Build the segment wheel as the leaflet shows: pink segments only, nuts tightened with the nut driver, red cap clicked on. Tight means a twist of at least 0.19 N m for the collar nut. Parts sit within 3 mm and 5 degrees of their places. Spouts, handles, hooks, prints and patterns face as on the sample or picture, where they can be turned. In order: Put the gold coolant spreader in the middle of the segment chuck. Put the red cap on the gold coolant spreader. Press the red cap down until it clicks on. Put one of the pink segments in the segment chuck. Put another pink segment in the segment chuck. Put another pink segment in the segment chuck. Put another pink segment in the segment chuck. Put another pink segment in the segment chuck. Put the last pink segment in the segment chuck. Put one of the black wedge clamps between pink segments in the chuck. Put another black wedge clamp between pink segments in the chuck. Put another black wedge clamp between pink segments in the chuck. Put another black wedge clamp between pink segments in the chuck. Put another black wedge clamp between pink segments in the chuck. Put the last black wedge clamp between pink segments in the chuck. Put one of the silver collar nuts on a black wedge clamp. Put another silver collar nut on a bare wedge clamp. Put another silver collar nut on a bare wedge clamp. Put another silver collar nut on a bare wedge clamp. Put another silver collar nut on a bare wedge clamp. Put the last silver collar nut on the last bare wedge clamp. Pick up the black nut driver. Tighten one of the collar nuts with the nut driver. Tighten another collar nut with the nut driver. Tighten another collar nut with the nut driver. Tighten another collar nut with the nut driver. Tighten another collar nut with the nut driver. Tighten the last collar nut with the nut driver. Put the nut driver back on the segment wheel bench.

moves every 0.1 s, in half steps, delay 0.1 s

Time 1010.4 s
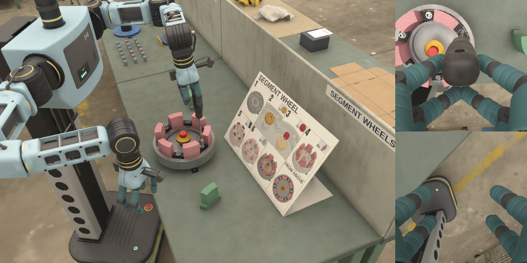C541 R447681393501600500461500408058t519463631i519537631m481536631r481464631e372621375 L481659472507600502529500404025t519520631i519479631m481495626r481505626e458613545

L502490496500460500500i503538479
L504494490500424500500i503538479
L508496486500388500500i503538479
L512498484500362500500i503538479
L518498486500350500500i503538479e481496450
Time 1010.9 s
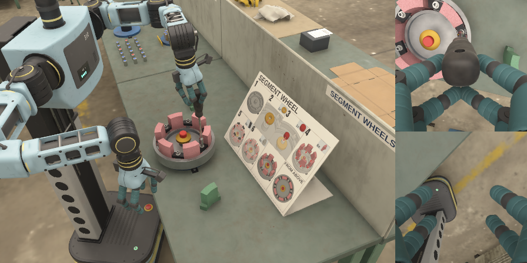C541 R447681393501600500461500408058t519463631i519537631m481536631r481464631e372621375 L482658470505600505566500424025t519520631i519479631m481495626r481505626e457613541

L520498490502344500500i503538479e479496448
L524498496502340498500i503538479e480494458
L524498502500340498500i503538479
L524498510500338498500i503538479
L522498516500340498500i503538479
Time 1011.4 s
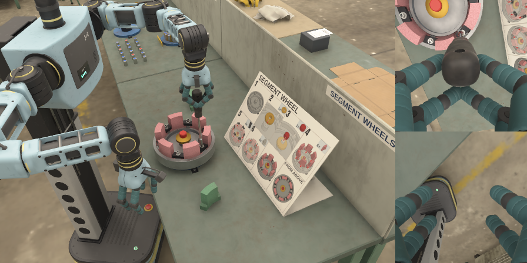C541 R447681393501600500461500408058t519463631i519537631m481536631r481464631e372621375 L487658468498600507598500520025t519520631i519479631m481495626r481505626e454613533

L520498520500340500500i503538479
L516498524500340500500i503538479e508502516
L510498526500338500500i503538479e512502534
L506498530500338500500i503538479e518502542
L498498530500338500500i503538479e519504552
